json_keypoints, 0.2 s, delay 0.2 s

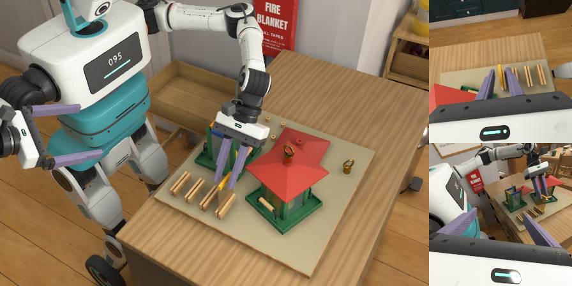R 256 -216 1145, 23 88 -41, 86 -38 -33, 128. L 552 -58 1004, 2 -56 -83, -100 -8 2, 31. Base. Camera 1001 -635 1878, -45 54 -71, 80 60 -5
{"right": {"points": [227.7, -321.7, 1194.0, 191.8, -187.7, 1168.8, 319.7, -244.3, 1120.4]}, "left": {"points": [548.9, 9.3, 1103.3, 526.2, -59.4, 1004.2, 576.9, -55.6, 1003.0]}, "base": [0.0, 0.0, 0.000]}

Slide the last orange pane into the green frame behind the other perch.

{"left": {"points": [548.9, 9.1, 1103.3, 541.5, -58.5, 1003.9, 561.5, -57.0, 1003.4]}, "base": [-0.2, 0.0, 0.000]}
